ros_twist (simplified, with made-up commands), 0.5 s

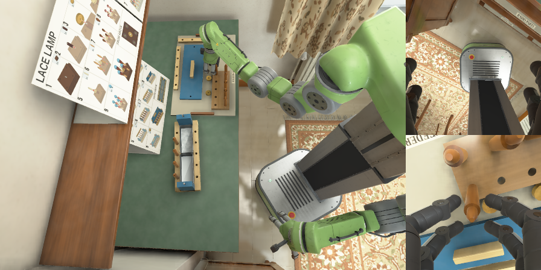R 242 -706 80, 0 0 -100, 71 70 0, 26, tips 18 -21 147, 18 21 147, -18 21 147, -18 -21 147. L 373 118 176, 0 0 -100, 0 -100 0, 126, tips 18 74 147, 18 -74 147, -18 -74 147, -18 74 147. Base. Camera 559 -8 1213, -9 -33 -94, -88 46 -8

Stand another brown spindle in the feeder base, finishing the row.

right_twist: {linear: {x: 0.000, y: 0.000, z: -0.001}, angular: {x: 0.00, y: 0.00, z: 0.00}}
right_gripper: {position: 0.015}
right_thumb: {thumb_x: 0.000, thumb_y: 0.012, thumb_z: 0.000}
right_index: {index_x: 0.000, index_y: -0.013, index_z: 0.000}
right_middle: {middle_x: 0.000, middle_y: -0.011, middle_z: 0.001}
right_ring: {ring_x: 0.000, ring_y: 0.014, ring_z: -0.001}
left_twist: {linear: {x: 0.000, y: 0.000, z: 0.000}, angular: {x: 0.00, y: 0.00, z: 0.00}}
left_gripper: {position: 0.126}
left_thumb: {thumb_x: 0.000, thumb_y: 0.000, thumb_z: 0.000}
left_index: {index_x: 0.000, index_y: 0.000, index_z: 0.000}
left_middle: {middle_x: 0.000, middle_y: 0.000, middle_z: 0.000}
left_ring: {ring_x: 0.000, ring_y: 0.000, ring_z: 0.000}
cmd_vel: {linear: {x: 0.000, y: 0.000}, angular: {z: 0.000}}
